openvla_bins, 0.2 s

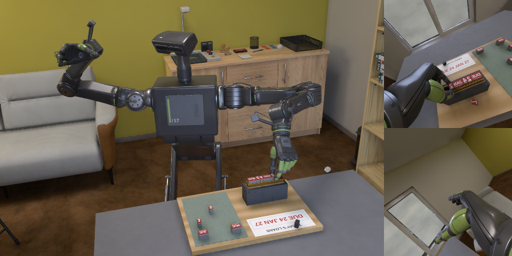R -386 -252 1298, 49 36 -80, -86 5 -51, 96, tips 15 -12 123, 21 106 124, 4 106 125, -13 107 122, -28 104 102. L 284 161 1307, -20 92 33, -24 -38 89, 6, tips 15 -32 125, 15 -61 125, 7 -45 63, -10 -43 56, -22 -42 51. Base. Camera 820, -6 -91 -42

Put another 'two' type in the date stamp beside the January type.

128 128 128 128 128 128 255 128 128 128 128 128 128 128 128 128 128 128 128 128 128 128 128 127 128 128 128 128 24 128 133 129 128 123 129 128 128 128 128 128 128 128 128 128 128 128 128
